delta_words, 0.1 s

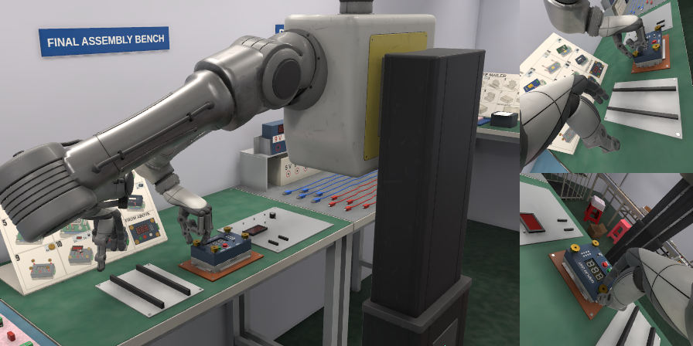R -163 545 1250, 0 100 -1, 96 0 -28, 9, tips 16 33 134, 17 69 136, 7 47 79, -11 43 71. L -331 504 1073, 0 100 0, -3 0 -100, 84, tips 11 -1 133, 26 -101 135, 7 -101 135, -11 -43 71. Base. Camera 1418, 0 28 96, 100 0 0

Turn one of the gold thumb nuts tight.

R away 1 ccw 7 close 6t501505500i501495500m500500501r500500500 L right 1 open 1t500500500i500500500m500500500r500500500
